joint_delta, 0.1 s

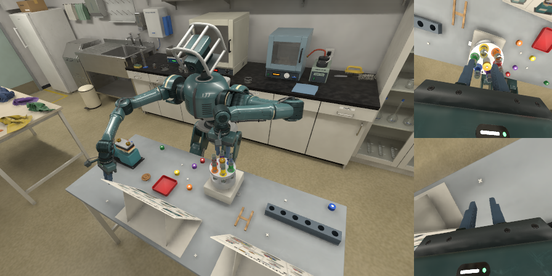R joints 86 36 -98 66 -101 67 -137, 637 -283 126, 29 -7 -96, -18 -98 2, 28. L joints 128 65 -110 119 -69 96 -124, 367 278 316, 0 0 -100, 7 -100 0, 36. Torso joints 384. Base. Camera 952 590 943, -65 -43 -63, -50 86 -8

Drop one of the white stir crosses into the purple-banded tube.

R448442499375489434472500 L500499500500500500500500 B500500500
